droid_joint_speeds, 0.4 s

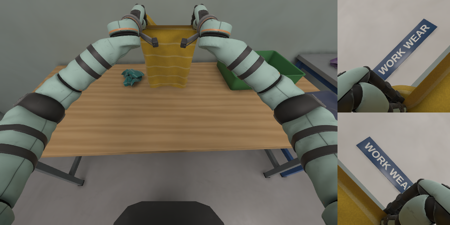R joints 78 37 -40 85 18 -65 78, 728 -101 381, 81 6 -58, 58 4 81, 0, tips 13 31 106, 19 41 105, 7 42 105. L joints 79 36 -41 84 18 -64 79, 731 92 381, 81 -6 -59, -59 4 -81, 0, tips 14 -31 105, 18 -42 105, 5 -41 105. Torso joints 225. Base. Head 0 42. Camera 149 -3 544, 64 0 -77, 0 -100 0

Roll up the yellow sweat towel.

[0.01, -0.02, -0.01, -0.03, -0.02, 0.02, 0.01, 1.00, 0.000, 0.000, 0.000, 0.000, 0.000, 0.000, 0.000, 0.000, 0.000, 0.00, 0.01, 0.00, -0.02, 0.00, 0.03, 0.00, 1.00, 0.000, 0.000, 0.000, 0.000, 0.000, 0.000, 0.000, 0.000, 0.000, 0.000, -0.076, -0.110, 0.120, 0.00, 0.00]
